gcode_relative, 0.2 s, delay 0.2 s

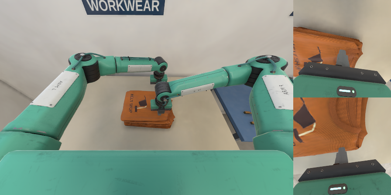R 421 -81 136, 0 -2 -100, 1 -100 2, 0. L 623 -82 139, -1 -2 -100, 1 -100 2, 0. Base. Head 0 53. Camera 131 -1 684, 60 0 -80, 0 -100 0

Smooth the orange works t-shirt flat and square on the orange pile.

T1 G91 G1 X0.0 Y-2.3 Z-3.4 A0.0 B0.0 C0.0 S0.1
T2 G91 G1 X0.5 Y-2.9 Z-3.4 A0.2 B-0.3 C0.0 S0.4
